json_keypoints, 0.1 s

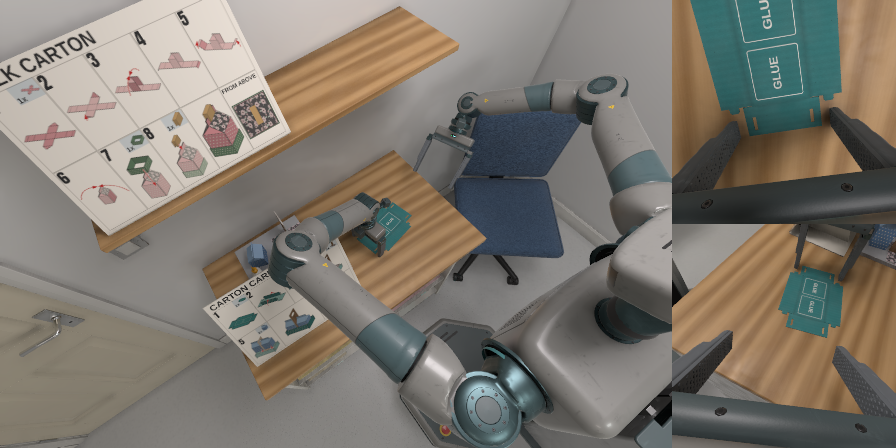R 622 -226 124, -23 69 -68, 94 34 2, 128. L 595 90 14, 0 -1 -100, -98 -20 0, 114. Base. Camera 182 366 1100, 44 -18 -88, -56 -82 -11
{"right": {"points": [649.1, -308.7, 206.3, 551.9, -250.5, 122.4, 691.1, -200.6, 126.1]}, "left": {"points": [595.7, 91.5, 133.9, 529.7, 77.0, 14.2, 661.1, 103.8, 13.6]}, "base": [0.0, 0.0, 0.000]}

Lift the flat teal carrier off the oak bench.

{"right": {"points": [648.5, -308.9, 205.7, 551.2, -250.7, 121.9, 690.5, -200.7, 125.7]}, "left": {"points": [595.3, 91.7, 128.2, 529.6, 77.3, 8.3, 660.9, 104.2, 8.1]}, "base": [0.0, -0.1, 0.000]}
